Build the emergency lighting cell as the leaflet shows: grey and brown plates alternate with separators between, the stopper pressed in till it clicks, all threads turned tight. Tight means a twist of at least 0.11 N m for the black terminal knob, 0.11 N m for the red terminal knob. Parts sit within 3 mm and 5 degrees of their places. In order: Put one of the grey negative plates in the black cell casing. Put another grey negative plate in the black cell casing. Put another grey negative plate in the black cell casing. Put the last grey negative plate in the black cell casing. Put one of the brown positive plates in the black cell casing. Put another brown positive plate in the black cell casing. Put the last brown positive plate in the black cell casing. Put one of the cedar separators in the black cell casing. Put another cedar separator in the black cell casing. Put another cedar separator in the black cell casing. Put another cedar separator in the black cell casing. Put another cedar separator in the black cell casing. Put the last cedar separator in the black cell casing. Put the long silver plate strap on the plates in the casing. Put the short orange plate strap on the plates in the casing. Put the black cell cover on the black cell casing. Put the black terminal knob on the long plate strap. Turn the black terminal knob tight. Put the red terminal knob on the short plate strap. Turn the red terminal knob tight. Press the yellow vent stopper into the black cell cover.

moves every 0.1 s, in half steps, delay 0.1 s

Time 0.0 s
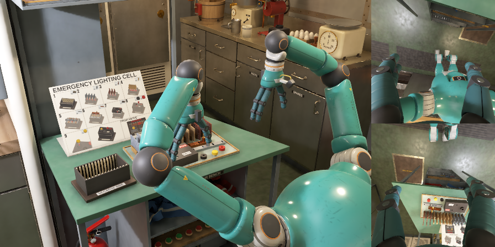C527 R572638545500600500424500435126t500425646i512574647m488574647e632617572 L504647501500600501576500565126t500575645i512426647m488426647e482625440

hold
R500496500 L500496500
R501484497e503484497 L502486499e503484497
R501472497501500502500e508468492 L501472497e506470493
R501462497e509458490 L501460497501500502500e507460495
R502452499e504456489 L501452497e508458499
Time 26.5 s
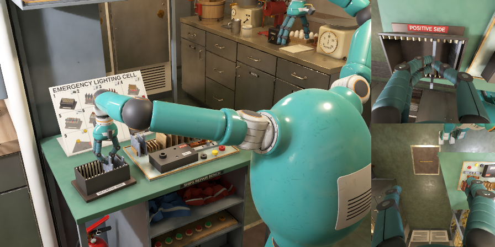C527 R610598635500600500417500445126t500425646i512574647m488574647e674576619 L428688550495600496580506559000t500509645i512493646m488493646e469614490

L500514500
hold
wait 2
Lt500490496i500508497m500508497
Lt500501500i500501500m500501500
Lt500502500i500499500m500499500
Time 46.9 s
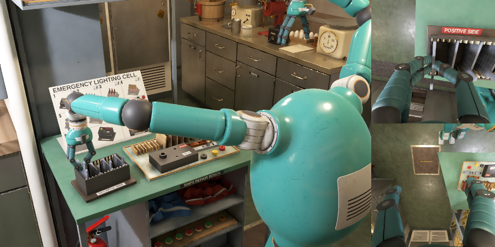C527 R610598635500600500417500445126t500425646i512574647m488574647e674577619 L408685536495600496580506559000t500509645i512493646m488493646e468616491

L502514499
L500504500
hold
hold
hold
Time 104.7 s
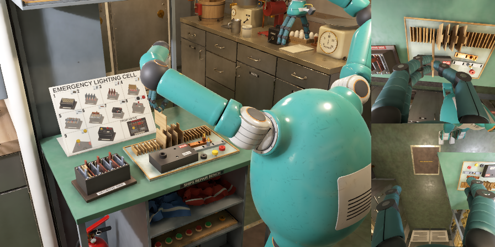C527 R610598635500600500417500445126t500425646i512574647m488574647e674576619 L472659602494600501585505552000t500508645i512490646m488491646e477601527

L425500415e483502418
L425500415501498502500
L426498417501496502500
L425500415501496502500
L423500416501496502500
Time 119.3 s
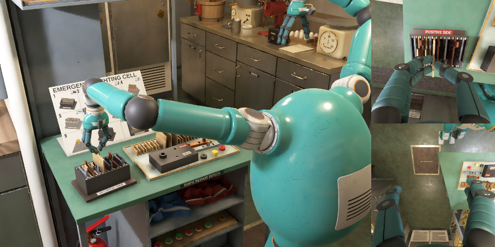C527 R610598635500600500417500445126t500425646i512574647m488574647e674576618 L422672543491599506582504558000t500509645i512492646m488493646e473609480

L492534512490500491500
L490542511490500491500
L494548507491500495500
L499546503
L502530499
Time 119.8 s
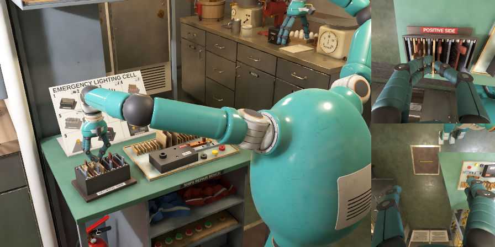C527 R610598635500600500417500445126t500425646i512574647m488574647e674576618 L420683545497600498582504557000t500509645i512492646m488493646e470612490

L502516499e499498503
L500506500
hold
hold
hold
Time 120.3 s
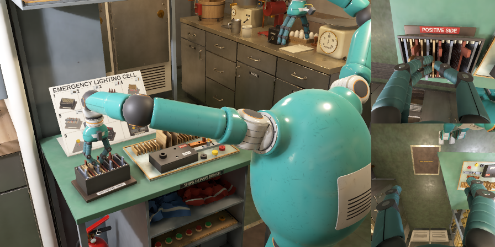C527 R610598635500600500417500444126t500425646i512574647m488574647e674577619 L420686545496600498582504557000t500509645i512492646m488493646e470612491

Lt500494498i500505498m500505498
Lt500498499i500502499m500502499
Lt500501500i500499500m500499500
Lt500502500i500498500m500498500
Lt500503500i500497500m500496500
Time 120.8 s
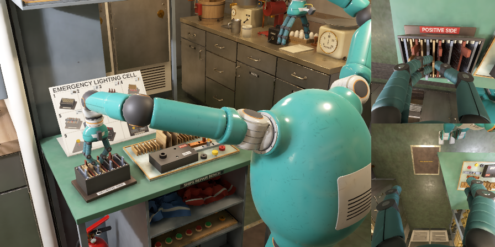C527 R610598635500600500417500445126t500425646i512574647m488574647e674577619 L421686545496600498582504557002t500511645i512491646m488492646e470612491

Lt500503500i500497500
Lm500496500
Lt500501500m500496501
L499498498m500496501
L497484499m500496501
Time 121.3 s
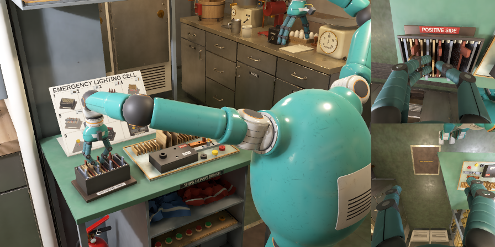C527 R610598635500600500417500445126t500425646i512574647m488574647e674577619 L421686545496600498582504557007t500514645i512488646m488490645e470612491

L501468502m500496501
L514460518i500499500
L529460535500502500500t500501500i500498500
L547474558
L562492575500502500500
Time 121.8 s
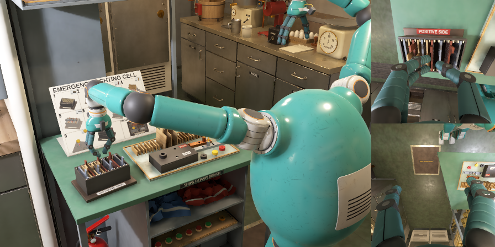C527 R610598634500600500417500444126t500425646i512574647m488574647e674577619 L425677550496600498582504557010t500514645i512487646m488486646e470610491

L570500585e499488547
L571500587500504500500e502484554
L571500587
L571500587
L573504586499502498500
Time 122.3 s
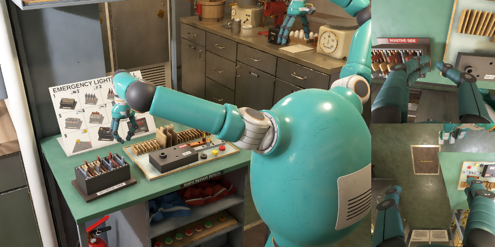C527 R610598634500600500417500444126t500425646i512574647m488574647e674576618 L444677573496600498584505555011t500515645i512486646m488486646e470607503

L571502587499504498500
L571500587
L571500587502502499500e520494574
L571500587502504499500e525494576
L573500586500504500500e528498579
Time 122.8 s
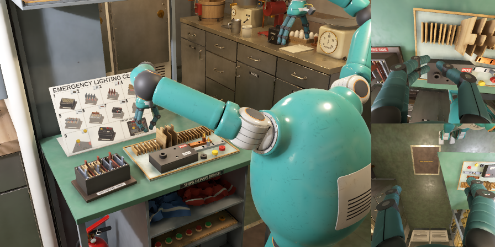C527 R610598635500600500417500444126t500425646i512574647m488574647e674576619 L463677597496600498585504552011t500515645i512486646m488486646e473606523

L573502586e532504582
L568500584500502500500e537506580
L562498575
L552502562503502501500
L532512538
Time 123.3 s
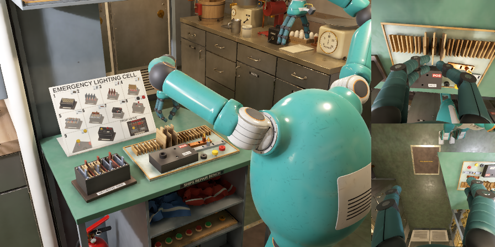C527 R610598635500600500417500444126t500425646i512574647m488574647e674577619 L481677619496600497586504550011t500515645i512486646m488486646e483607545

L515518520500502500500
L505518507
L500512500
hold
L499502498
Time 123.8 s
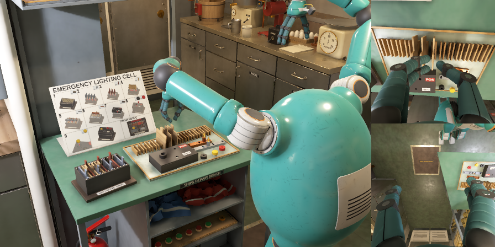C527 R610598635500600500417500444126t500425646i512574647m488574647e674577619 L484680623496600498587504549011t500515645i512486646m488486646e486610551

hold
hold
hold
L501514502
L503528501
L503534501
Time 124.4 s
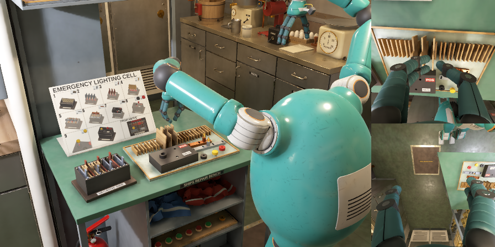C527 R610598635500600500417500445126t500425646i512574647m488574647e674577619 L484682623496600498587504550011t500515645i512486646m488486646e486611551

L502530499t500497500i500504500m500503500
L502520499t500496500m500504500
L500508500t500496500i500504500
Lt500496500i500505500m500504500
Lt500496500m500504500
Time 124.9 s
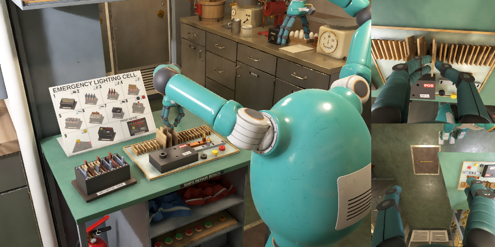C527 R610598635500600500417500445126t500425646i512574647m488574647e674577619 L485688623496600498587504550005t500511645i512490646m488489646e485614552

Lt500498500i500505500m500504500
Lt500499500i500501500m500501500
Lt500496498i500503498m500502499
Lt500492496i500506497m500505497
L500494500t500490495i500507496m500506497
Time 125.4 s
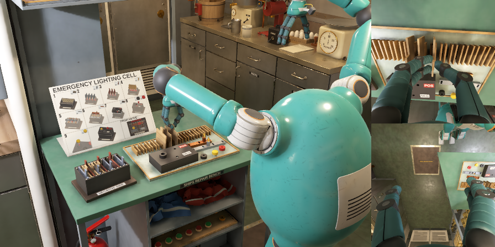C527 R610598635500600500417500445126t500425646i512574647m488574647e674577619 L485688623496600498587504550001t500510646i512492647m488491647e485614552

L500486500i500507497m500506497
L501478502
L500478500i500507497
L500486500
hold
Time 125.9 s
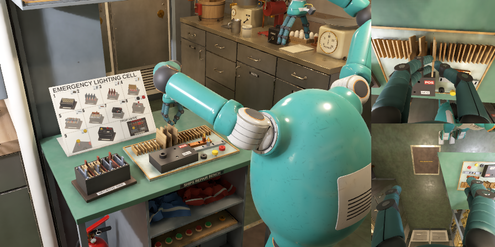C527 R610598635500600500417500444126t500425646i512574647m488574647e674577619 L485684623496600498587504550000t500509645i512492646m488492646e486612551

L500500500
hold
L500496500
L500482500
L500464500
L500432500
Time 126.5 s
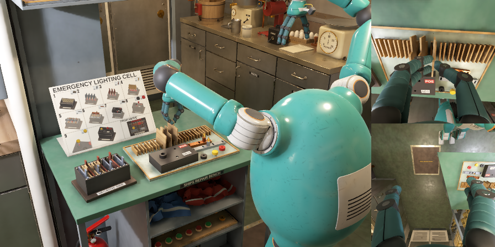C527 R610598635500600500417500445126t500425646i512574647m488574647e674577619 L485682623496600498587504549000t500509645i512492646m488492646e486611551

L497408499
L491408491500498500500e511456484
L481428476500498500500
L460456450501498502500
L443484427503496501500
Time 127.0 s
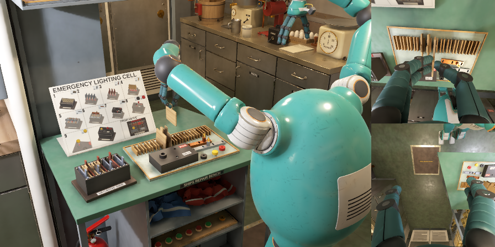C527 R610598635500600500417500444126t500425646i512574647m488574647e674576619 L483661620496600498586504550000t500509645i512492646m488492646e487601547

L433496414503496501500
L432498410503496501500
L432500410503496501500e468496409
L433500412502496504500e476498410
L433498412502496504500e481502412
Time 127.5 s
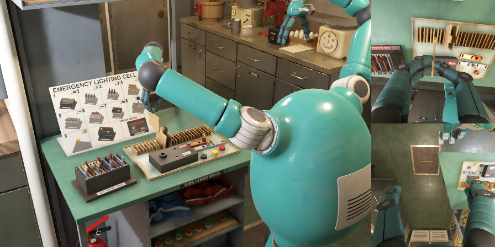C527 R610598635500600500417500444126t500425646i512574647m488574647e674577619 L466659598495600501584504553000t500509645i512492646m488492646e476599523

L432500410503498501500e484508415
L430500411503498501500
L432500410501496502500
L432502410501496502500
L431500413503496503500
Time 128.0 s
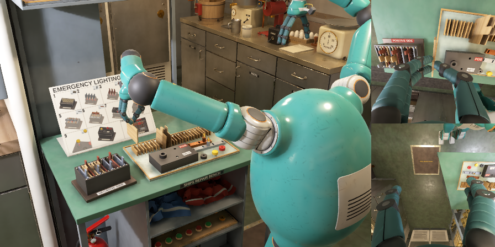C527 R610598634500600500417500445126t500425646i512574647m488574647e674576618 L447659573493600503583504556000t500509645i512492646m488492646e473602500

L430498411503496503500
L436498415503496503500
L448504431
L464512453501498502500
L480526474
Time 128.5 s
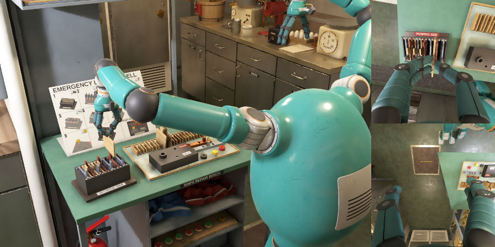C527 R610598634500600500417500444126t500425646i512574647m488574647e674576618 L430660550491599506581504559000t500509645i512492646m488492646e473606484

L490534487
L496528495
L498514501
L500506500
hold
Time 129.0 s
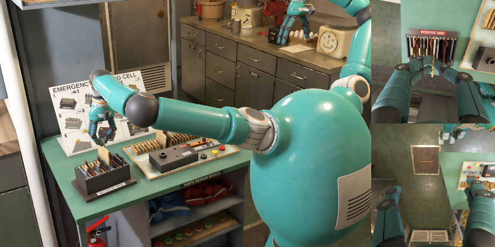C527 R610598635500600500417500445126t500425646i512574647m488574647e674576619 L427666547490599506580504559000t500509645i512492646m488492646e473608481

hold
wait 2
L500506500500498500500
L500514500500496500500
L500518500
L501518497
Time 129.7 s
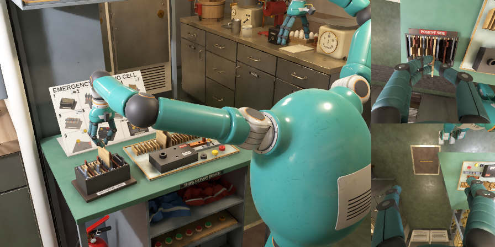C527 R610598635500600500417500445126t500425646i512574647m488574647e674576618 L427668547490599506579504561000t500509645i512492646m488492646e473608481

L503516497
L503516497
L498520501497500497500e495496513
L496526506491500495500e492496532
L492534512488500492500e489502544
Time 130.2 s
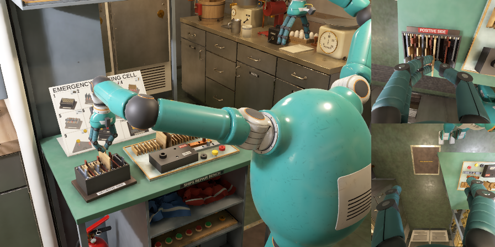C527 R610598634500600500417500445126t500425646i512574647m488574647e674576618 L427673546491599505579504561000t500509645i512492646m488492646e473609482

L491544510488500492500e487510545
L494546507493500494500e491510530
L499544503
L502532499
L502516499m500507497
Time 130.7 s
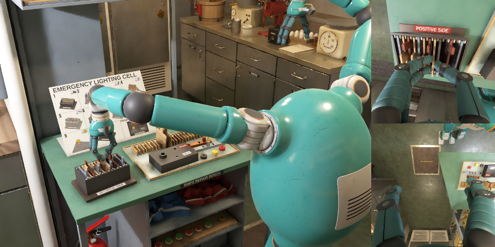C527 R610598635500600500417500444126t500425646i512574647m488574647e674576619 L426684548496600497580505560000t500509645i512492646m488492646e470611491

L500506500
hold
hold
hold
Lt500496499i500504499m500504499
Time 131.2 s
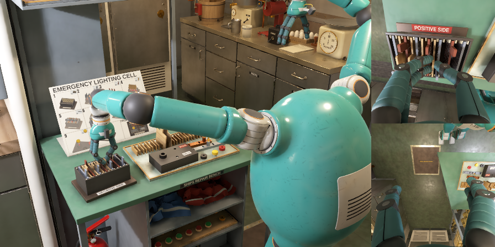C527 R610598635500600500417500445126t500425646i512574647m488574647e674576619 L426686548496600497580505560000t500509645i512492646m488492646e470611491

Lt500501500i500501500m500501500
Lt500501500i500498500m500498500
Lt500502500i500497500m500497500
Lt500503500i500496500m500496500
Li500497500m500497500
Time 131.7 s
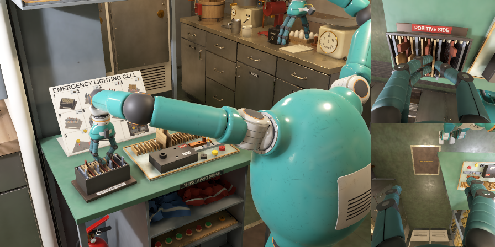C527 R610598635500600500417500445126t500425646i512574647m488574647e674576619 L426686548496600497580505560003t500511645i512491646m488490646e470611491

Li500497500m500497500
Li500497500m500497500
hold
hold
L499492498m500497501
L497476499i500497501
